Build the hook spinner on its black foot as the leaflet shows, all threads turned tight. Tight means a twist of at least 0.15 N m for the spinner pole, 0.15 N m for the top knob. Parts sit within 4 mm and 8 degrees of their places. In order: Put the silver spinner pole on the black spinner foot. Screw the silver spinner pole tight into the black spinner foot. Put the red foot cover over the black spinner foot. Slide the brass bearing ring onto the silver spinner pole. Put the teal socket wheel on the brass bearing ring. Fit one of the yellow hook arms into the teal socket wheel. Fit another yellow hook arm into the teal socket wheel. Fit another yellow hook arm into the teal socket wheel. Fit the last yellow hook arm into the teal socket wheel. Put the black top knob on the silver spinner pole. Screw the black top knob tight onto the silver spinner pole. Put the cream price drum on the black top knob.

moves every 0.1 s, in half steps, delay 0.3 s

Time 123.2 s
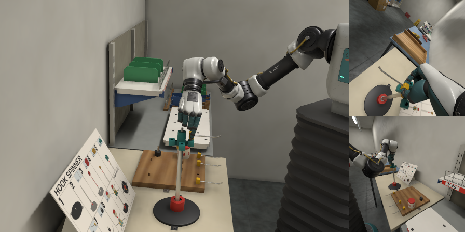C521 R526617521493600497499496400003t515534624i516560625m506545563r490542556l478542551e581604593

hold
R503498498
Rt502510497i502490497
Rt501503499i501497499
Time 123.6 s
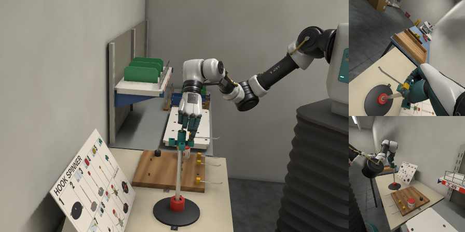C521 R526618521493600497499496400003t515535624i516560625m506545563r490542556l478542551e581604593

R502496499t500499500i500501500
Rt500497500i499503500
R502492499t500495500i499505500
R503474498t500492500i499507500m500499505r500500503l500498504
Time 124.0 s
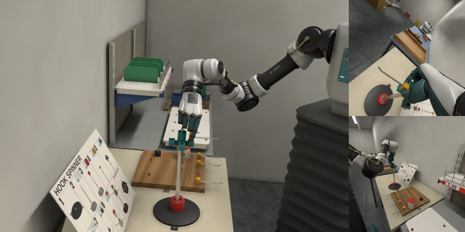C521 R526618521493600497499496400004t515534624i516561625m506545563r490542556l478542551e581604593

R507456503t500494500i500504500m500499504r500499504l500499503
R523454526500494500500t500497500m500499508r500498507l501498506
R540468550502490499500r500500504l500499502
R544510564504490495500r500500504l500500502
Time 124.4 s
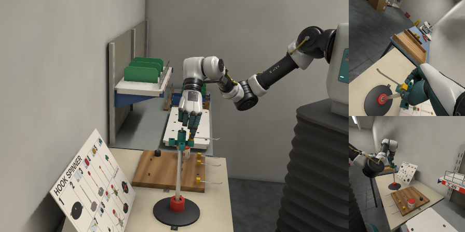C521 R526615521494600496499496400013t515527624i515567626m507544565r490542558l478541552e581603593

R539554568505494494500m500500502r500500502l500500502
R528582561505498497500m500500502r500500502
R519594552m500500502r500500502
R512598545503502501500m500500502l501500502
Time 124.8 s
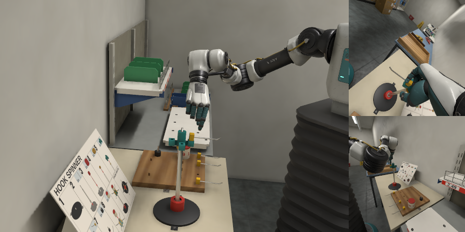C521 R533614532495600498505499400015t515526624i515568626m507543571r490541563l478540556e579590613

R510600542502504503500r500499501
R508600543501506504500
R508600543501508504500
R506602544500508507500
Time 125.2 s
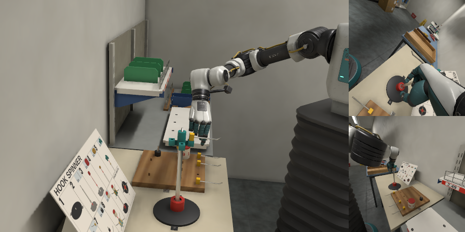C521 R537634544496600501504501400014t515526624i515568626m507543573r490541566l479540559e585579628

R508600543500510507500l500499500
R510596542500510507500
R509590538498510508500
R507572524500508507500
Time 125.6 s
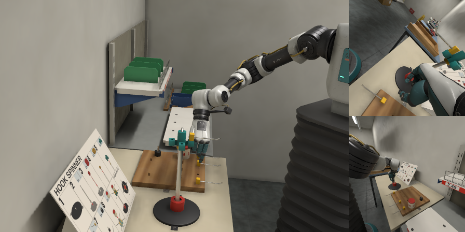C521 R538657554492600501498501400014t515526624i515568626m507543574r490540566l479540559e595586630

R502550511
R501524502
hold
hold
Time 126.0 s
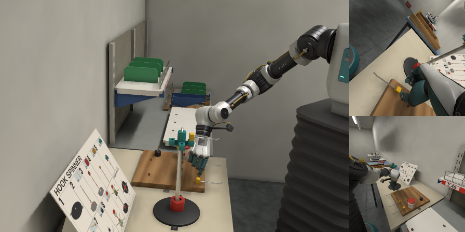C521 R539675561487599501492500400014t515526624i515568626m507543574r490540566l479539559e605596628

R499510498501500502500
R500524500
R500530500499502503500
R499526498
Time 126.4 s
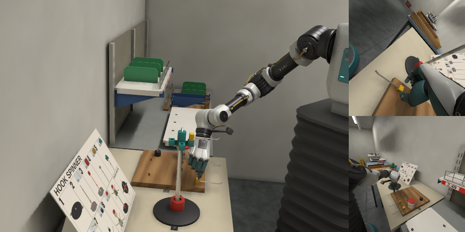C521 R539677561487599501492500400014t515526624i515568626m507543574r490540566l479539559e607599626

R501514497
hold
hold
Rt500504500i500495500
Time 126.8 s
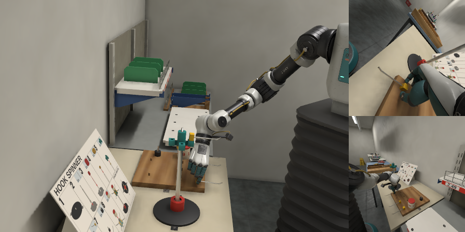C521 R539683562486599501491500400014t515526624i515568626m507543574r490540566l479539559e609604622

hold
Rt500504500i500494500
Rt500504500i501494500
Ri501494500
Rt500503500i501494500
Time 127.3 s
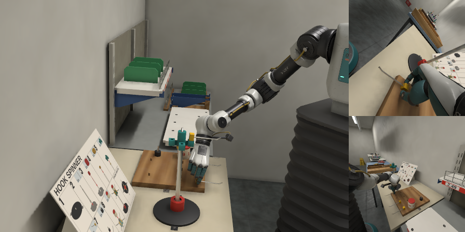C521 R539684562485599501491500400009t515529624i515564626m507543574r490540566l479539559e609604622

Rt499500500i500498499
Rt500505498i500493497m500501499
R502498499t501511497i502488496m500500497r500500497l501501498
Rt501515495i502486495
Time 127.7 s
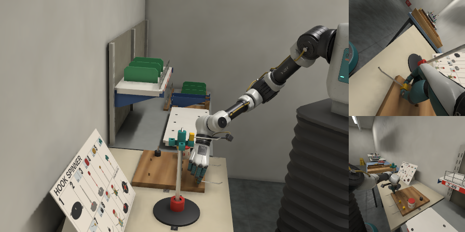C521 R539683561485599501491500400005t515531624i516560626m507543574r490540566l479539559e609604622

R502494499m500500497r500500497l501500497
R502478499i502485495m500500497r500500497l500500498
R499456496502500499500m500500497r500500497l500500498
R494434487502504496500m500500497r500500497l500500498
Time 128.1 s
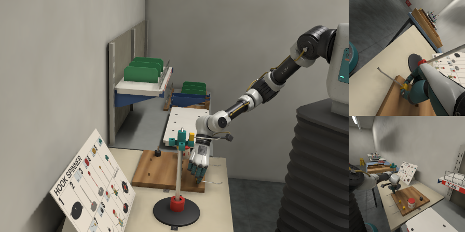C521 R539683562485599501491500400003t515533624i516559625m507543571r490540563l479540557e609604622

R487416475504510492500t502513496m500500497r500500497l500501498
R482402464505514489500
R479392456506518488500m500500497r500501497l500501498
R478386454506520488500
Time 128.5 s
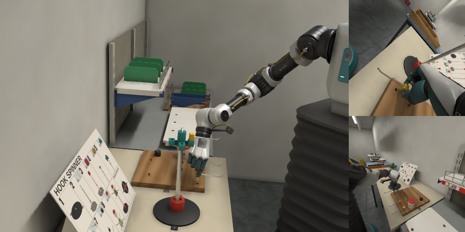C521 R538673560487599503489501401003t515533624i516558626m507544568r490540560l479539555e607599626

R478384454506524491500
R481386455504526492500m500501498r499501499l500501498
R484386455503526493500
R485388457502528496500
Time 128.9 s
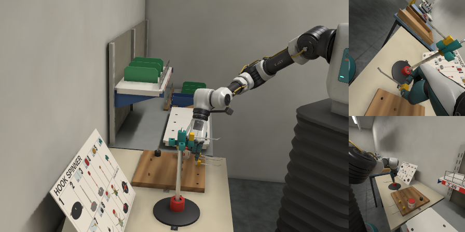C521 R534650552496600508476507403003t515532624i516558626m507544565r490541557l479541552e597591628

R484388455501532497500r500502499
R484392448496538498500
R485396443493542500500
R486416437491546504500
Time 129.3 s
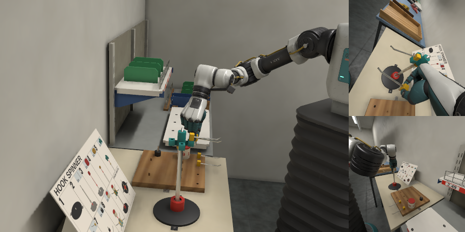C521 R530626543502599510457510410004t515532624i516558626m507545563r490542556l478542551e588588624

R486434434489550505500
R489454435488552504500
R489472437491550501500
R487492443496552501500
